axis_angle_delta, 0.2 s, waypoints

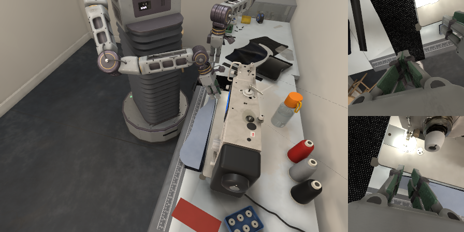R 572 123 804, 33 32 -89, 71 -71 0, 22. L 425 206 897, 3 3 -100, 70 -71 0, 0. Camera 1103 -406 1490, -56 30 -77, 47 88 0

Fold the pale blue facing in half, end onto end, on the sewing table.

right position: 0.3 0.2 -1.0; rotation: 0.44 -0.89 -0.14 0.2
left position: 0.0 0.0 0.0; gripper: 0.0
